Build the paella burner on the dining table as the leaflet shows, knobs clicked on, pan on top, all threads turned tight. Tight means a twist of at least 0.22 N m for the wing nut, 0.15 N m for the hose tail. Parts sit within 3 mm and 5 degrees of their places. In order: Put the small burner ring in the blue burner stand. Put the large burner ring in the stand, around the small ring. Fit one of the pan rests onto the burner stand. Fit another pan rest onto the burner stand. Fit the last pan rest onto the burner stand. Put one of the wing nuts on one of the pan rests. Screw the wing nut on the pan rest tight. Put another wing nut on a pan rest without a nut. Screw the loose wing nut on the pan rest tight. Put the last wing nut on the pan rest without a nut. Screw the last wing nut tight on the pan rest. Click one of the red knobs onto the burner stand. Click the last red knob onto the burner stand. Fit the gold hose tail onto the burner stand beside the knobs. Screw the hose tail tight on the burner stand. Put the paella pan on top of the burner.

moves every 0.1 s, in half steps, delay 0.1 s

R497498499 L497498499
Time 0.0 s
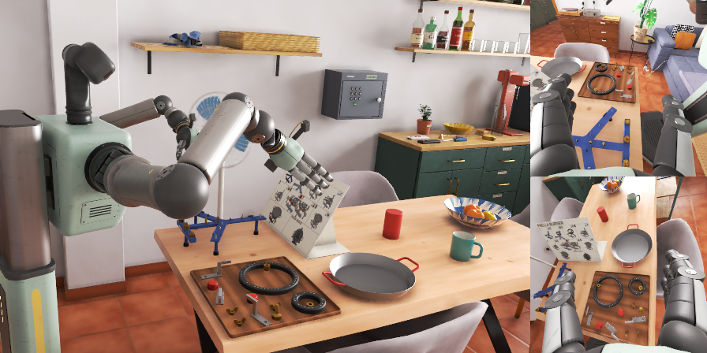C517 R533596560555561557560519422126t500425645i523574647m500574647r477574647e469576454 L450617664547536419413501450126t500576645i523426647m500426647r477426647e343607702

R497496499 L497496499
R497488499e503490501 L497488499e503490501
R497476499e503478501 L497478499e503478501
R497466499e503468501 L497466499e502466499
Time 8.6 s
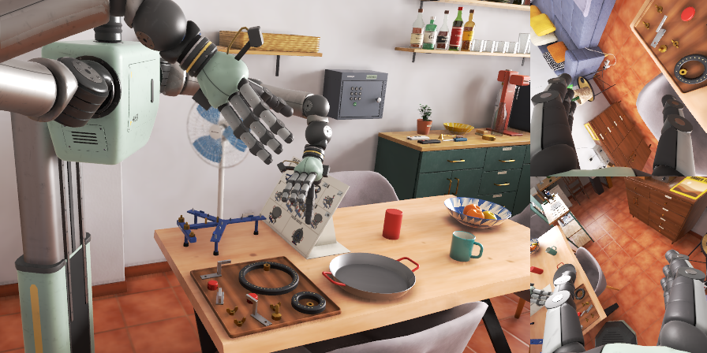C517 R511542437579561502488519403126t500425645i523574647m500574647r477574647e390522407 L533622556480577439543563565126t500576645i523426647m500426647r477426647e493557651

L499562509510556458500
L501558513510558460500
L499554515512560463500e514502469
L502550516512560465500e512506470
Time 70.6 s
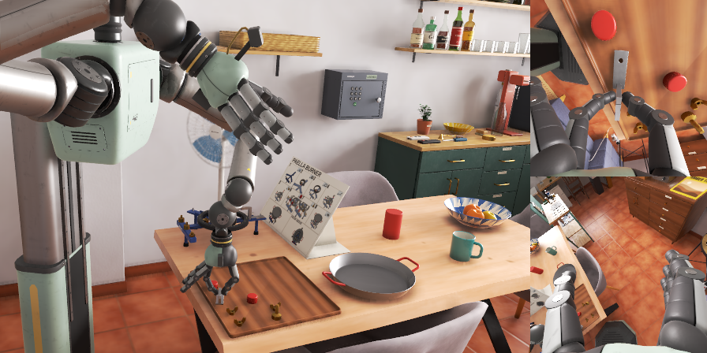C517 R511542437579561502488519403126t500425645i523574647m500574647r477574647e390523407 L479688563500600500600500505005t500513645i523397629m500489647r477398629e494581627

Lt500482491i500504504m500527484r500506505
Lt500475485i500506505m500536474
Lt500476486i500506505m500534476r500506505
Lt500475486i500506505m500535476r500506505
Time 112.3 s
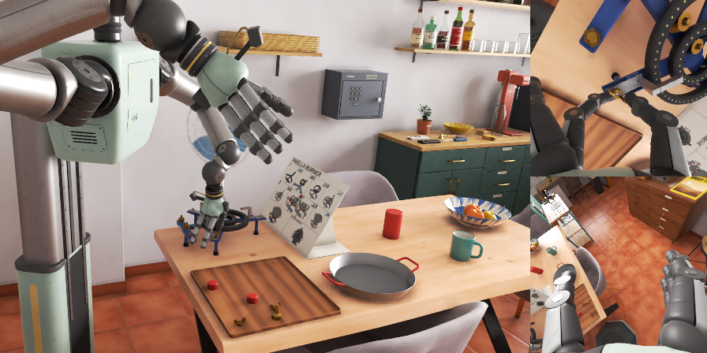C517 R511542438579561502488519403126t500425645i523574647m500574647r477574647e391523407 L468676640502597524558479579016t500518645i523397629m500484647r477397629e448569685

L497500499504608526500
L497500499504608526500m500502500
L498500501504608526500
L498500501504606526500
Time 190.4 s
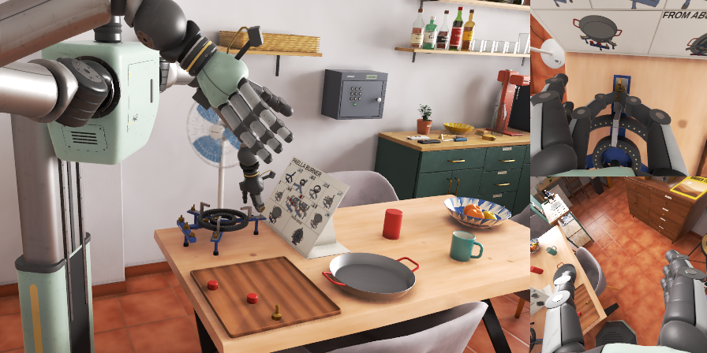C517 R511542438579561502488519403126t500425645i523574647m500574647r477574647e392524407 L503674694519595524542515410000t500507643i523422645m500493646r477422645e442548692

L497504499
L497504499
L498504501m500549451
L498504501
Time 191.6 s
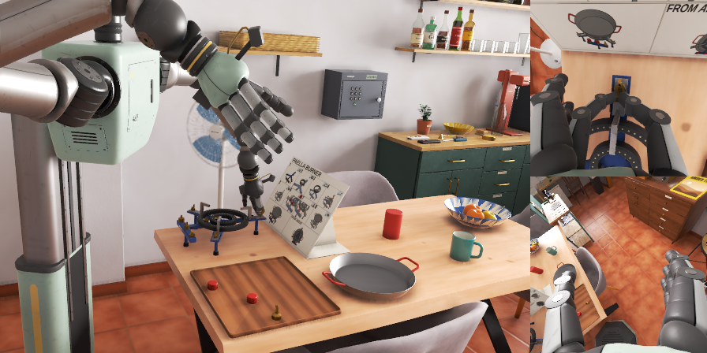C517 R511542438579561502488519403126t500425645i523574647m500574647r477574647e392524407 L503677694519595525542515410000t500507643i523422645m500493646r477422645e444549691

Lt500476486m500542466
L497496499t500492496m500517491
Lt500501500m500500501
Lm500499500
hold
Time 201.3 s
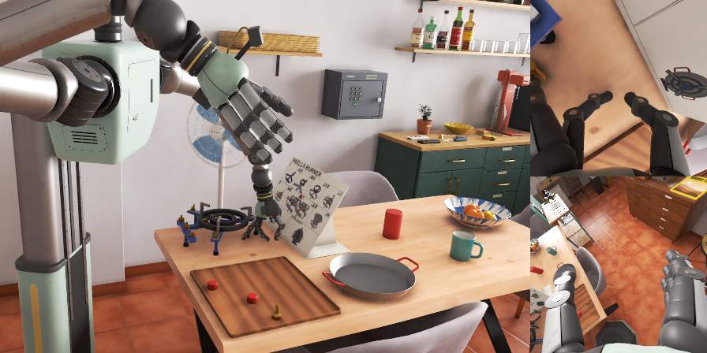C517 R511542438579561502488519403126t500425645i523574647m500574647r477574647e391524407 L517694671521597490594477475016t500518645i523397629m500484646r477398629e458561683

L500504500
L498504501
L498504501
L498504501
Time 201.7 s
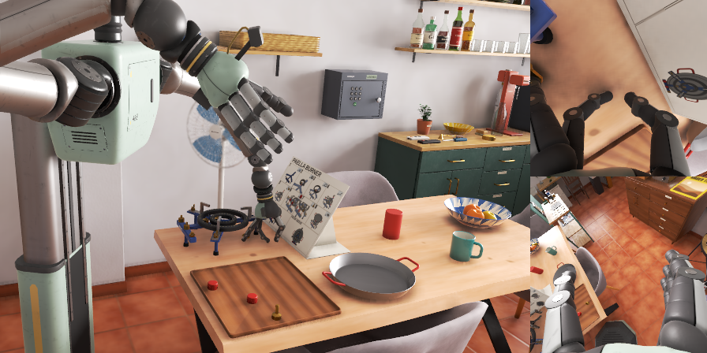C517 R511542438579561502488519403126t500425645i523574647m500574647r477574647e391524407 L518695671521597490594477475016t500518645i523397628m500484646r477398629e459562682

L498504501
L498498501
Li500502502
hold
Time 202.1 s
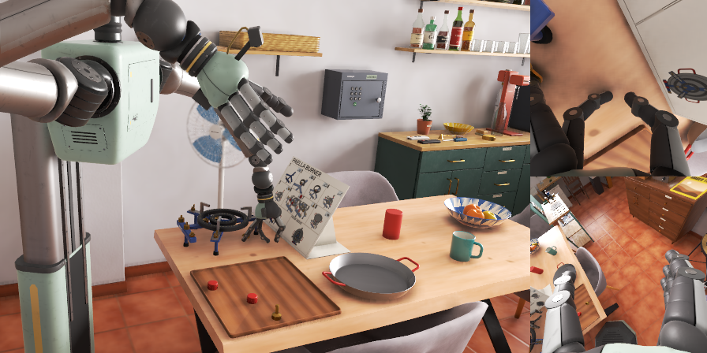C517 R511542438579561502488519403126t500425645i523574647m500574647r477574647e391524407 L518695671520597490594478475016t500518645i523396628m500484646r477398629e460562682

hold
Li500502502
hold
L498500501
L498502501i500501500
hold
L502502495
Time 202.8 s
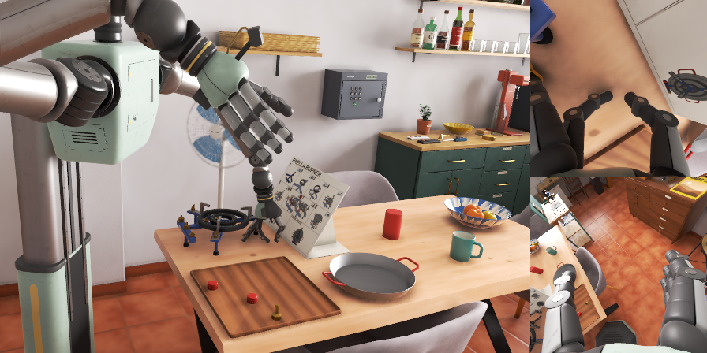C517 R511542438579561502488519403126t500425645i523574647m500574647r477574647e391524407 L518695671520597490594478475016t500518645i523398629m500484646r477398629e459562682

L507502491
L515502484
L519500476
L522500472
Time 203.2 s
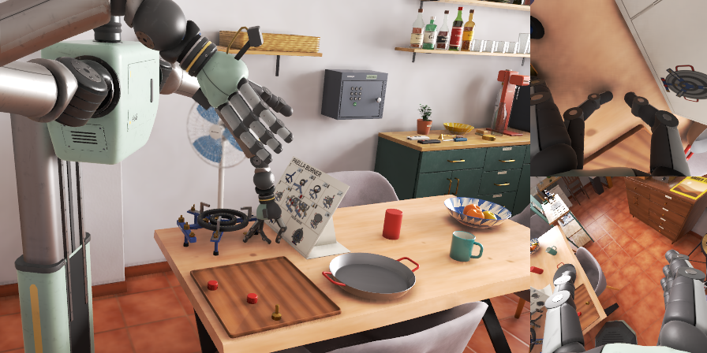C517 R511542438579561502488519403126t500425645i523574647m500574647r477574647e391524407 L520695669520597490594478475016t500518645i523399631m500484646r477398629e461563681

L520498473i500496496
L522498472i500495495
L520498473i500494495
L520498475
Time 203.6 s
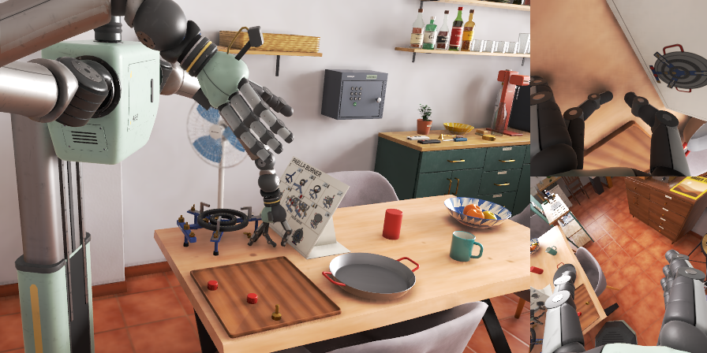C517 R511542438579561502488519403126t500425645i523574647m500574647r477574647e391524407 L524695663521597490594477475016t500518645i523400631m500484646r477398629e464564679

L520498475i500496496
L520498475i500499499
L520498473
L520498473
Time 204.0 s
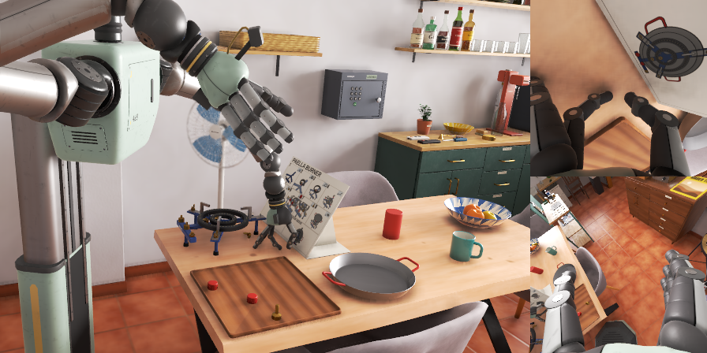C517 R511542438579561502488519403126t500425645i523574647m500574647r477574647e391524407 L529695657521597490594477475016t500518645i523398630m500484646r477398629e468565676

L520498475
L517498476
L513498482
L508498488
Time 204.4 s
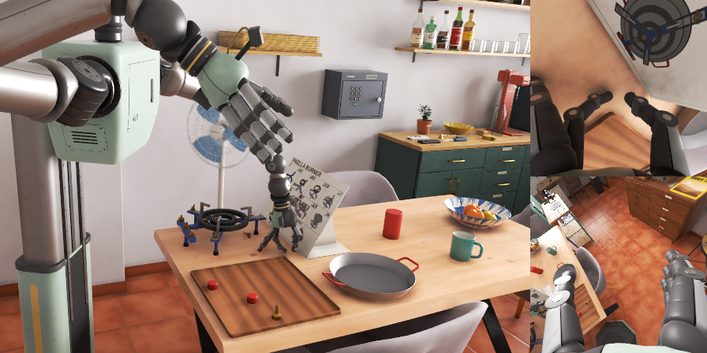C517 R511542438579561502488519403126t500425645i523574647m500574647r477574647e391524407 L534695652521597490594477475016t500518645i523398630m500484646r477398629e471566673

hold
hold
hold
L498466501
L498436501499498503500
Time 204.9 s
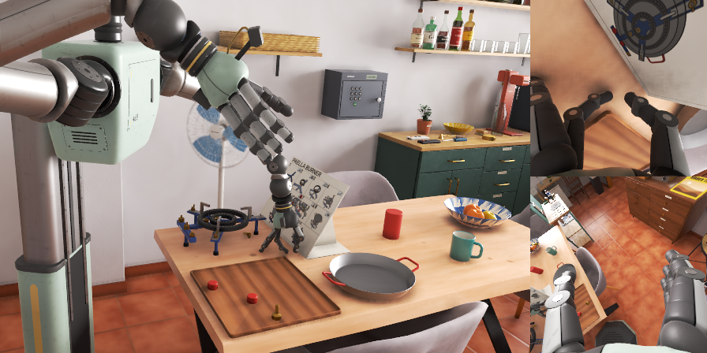C517 R511542438579561502488519403126t500425645i523574647m500574647r477574647e391524407 L535695651521597490594477475016t500518645i523398630m500484646r477398629e472567672

L497424503497492508500
L490430502495486515500
L481442505493480522500
L469458508491476527500
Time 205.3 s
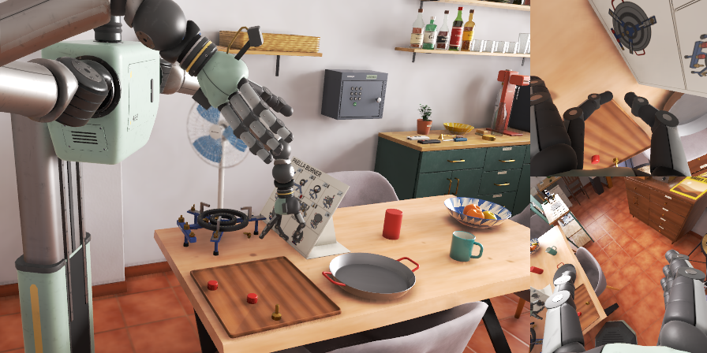C517 R511541438579561502488519403126t500425645i523574647m500574647r477574647e391524407 L533679652515598488597483483016t500518645i523398630m500484646r477398629e469557677

L459476511491474527500
L452494514493476526500
L448506516495476527500e514502491
L449514513498476529500
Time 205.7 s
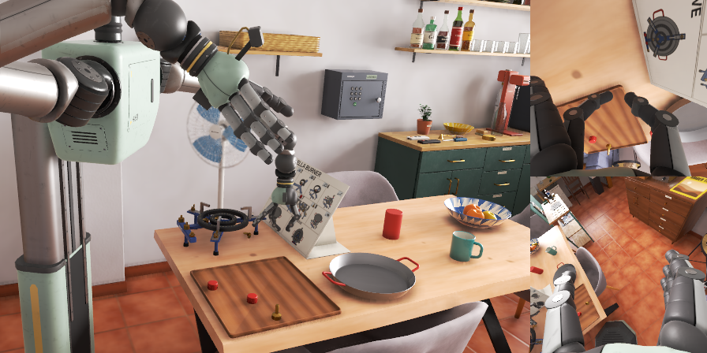C517 R511542438579561502488519403126t500425645i523574647m500574647r477574647e391524407 L525675654499599485600501500016t500518645i523398630m500484646r477398629e469556678

L453522512498476529500
L457528510498474529500
L460534509500476528500
L465540509502476527500
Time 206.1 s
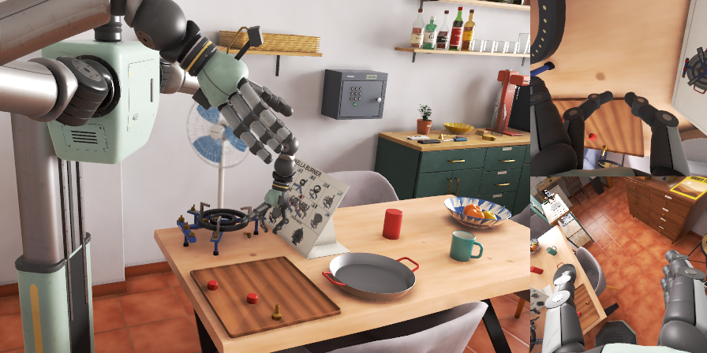C517 R511542438579561502488519403126t500425645i523574647m500574647r477574647e391524407 L515680657481596481596522519016t500518645i523398630m500484646r477398629e472560674

L469546508503476529500
L478546504505472530500
L490528502516448526500
L498508501530424523500
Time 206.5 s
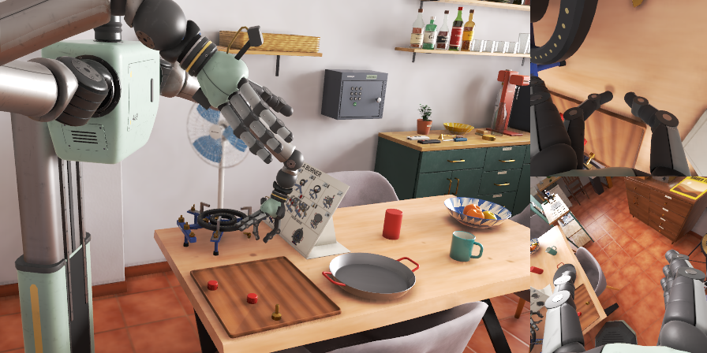C517 R511541438579561502488519403126t500425645i523574647m500574647r477574647e391524407 L508689658465591478583541538016t500518645i523398630m500484646r477398629e481571661

L497498503536414522500
L496498500536410522500
L496498501536410522500
L498498501536410522500e500508496
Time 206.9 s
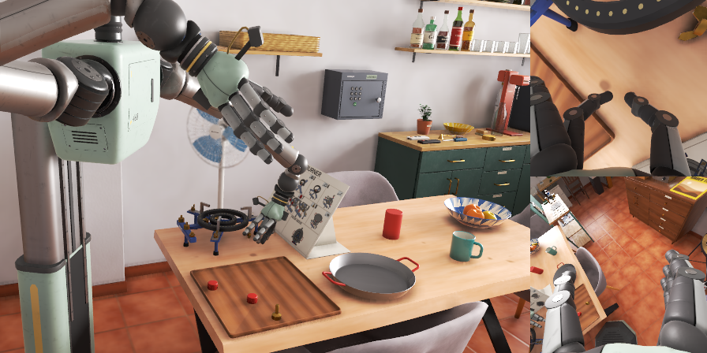C517 R511541438579561502488519403126t500425645i523574647m500574647r477574647e391523407 L508690658463590478535536587016t500518645i523398630m500484646r477398629e481576658

L499498498536410522500
L498500501533416519500e501502497
L496508501519446512500
L497514499508480503500
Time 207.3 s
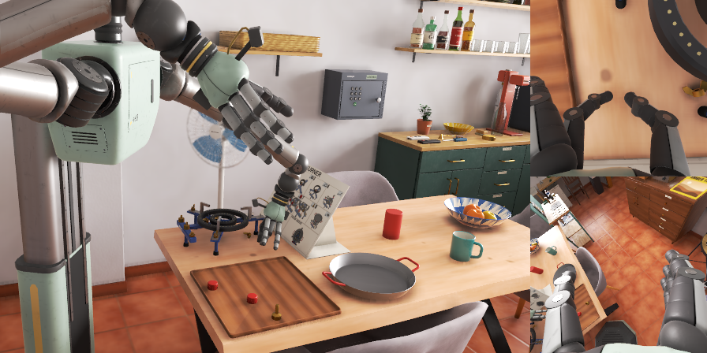C517 R511542438579561502488519403126t500425645i523574647m500574647r477574647e391524407 L508691658463590478469510594016t500518645i523398630m500484646r477398629e481577657

L497510499
hold
hold
hold
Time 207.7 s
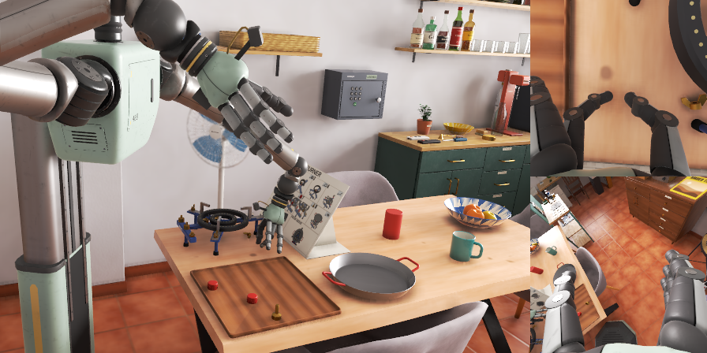C517 R511542438579561502488519403126t500425645i523574647m500574647r477574647e391524407 L508693658463590478460506592016t500518645i523398630m500484646r477398629e481579655

hold
Lt500513504m500487504
Lt500542503m500459504
Lt500568491i500499498m500433493
Lt500569480i500498498m500431480r500500499
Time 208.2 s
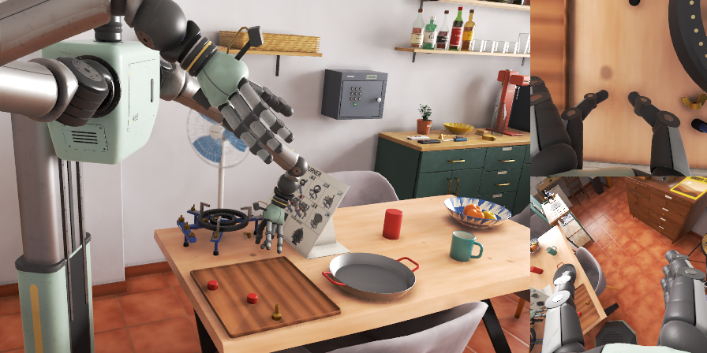C517 R511542438579561502488519403126t500425645i523574647m500574647r477574647e391524407 L508693658464591478460506592043t500530648i523398630m500469651r477398629e481579655

Lt500550477i500499498
Lt500529482i500498497m500475484
Lt500514489
hold
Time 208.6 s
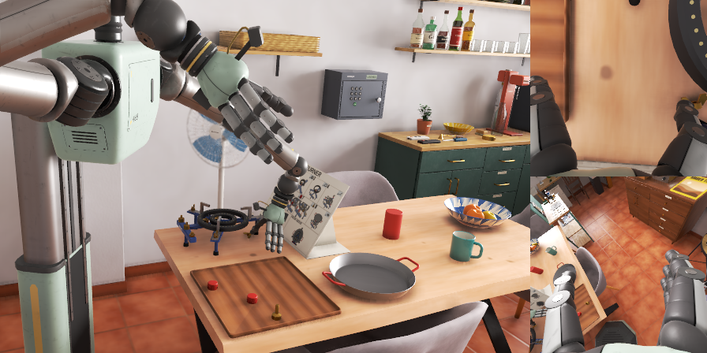C517 R511542438579561502488519403126t500425645i523574647m500574647r477574647e391524407 L508693658464591478460506592126t500595631i523401632m500402632r477399630e481579655

Lt500506495
Lt500503497
L492500501498504501500
L481498507497516503500e509498490
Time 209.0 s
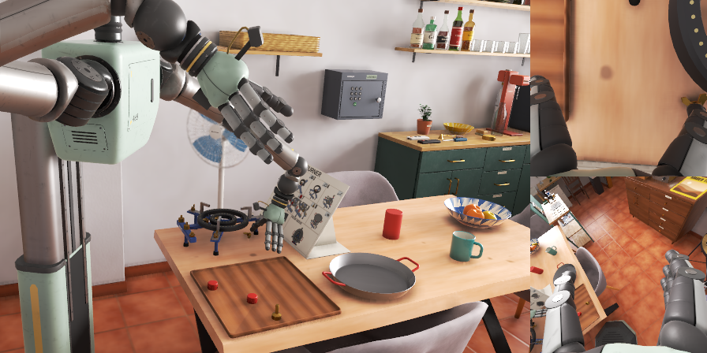C517 R511542438579561502488519403126t500425645i523574647m500574647r477574647e391524407 L508693658463590478461506592126t500603625i523402633m500398629r477400630e481579655

L469498514498526505500e511494496
L463498514497530508500e509494495
L460498513497530508500e507500495
L466500511497528508500e506504489
